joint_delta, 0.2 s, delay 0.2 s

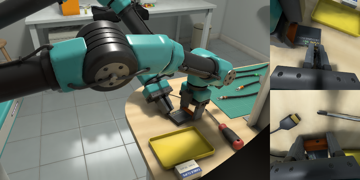R joints -9 78 43 158 -68 -3, 781 0 15, -6 -2 -100, 38 -92 0, 54. L joints -2 61 84 72 34 48, 696 15 24, 31 -78 -55, -93 -37 0, 10. Camera 461 -573 514, 16 82 -55, 98 -19 0

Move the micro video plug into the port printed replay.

R497498506499504525490 L498507491518505492491
